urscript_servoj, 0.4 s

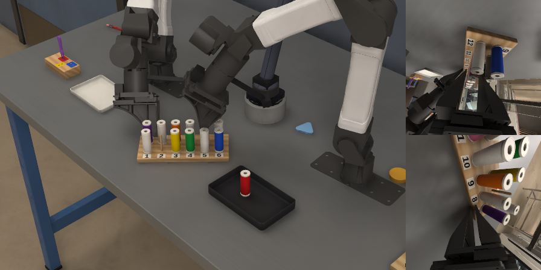R joints 29 -28 160 12 82 79, 245 -123 819, 43 40 -81, 60 54 59, 9. L joints 72 -3 125 26 103 21, 189 -18 864, 37 -43 -82, 74 68 -2, 28. Camera 1056 846 1739, -57 -57 -60, -69 72 -3
servoj([0.4978, -0.4853, 2.7993, 0.2141, 1.4254, 1.3750]) # right
rq_move(224) # right
servoj([1.2480, -0.0571, 2.1800, 0.4468, 1.7904, 0.3607]) # left
rq_move(160) # left

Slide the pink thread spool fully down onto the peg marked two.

rq_move(225) # right
servoj([1.2471, -0.0558, 2.1846, 0.4364, 1.7906, 0.3601]) # left
rq_move(224) # left
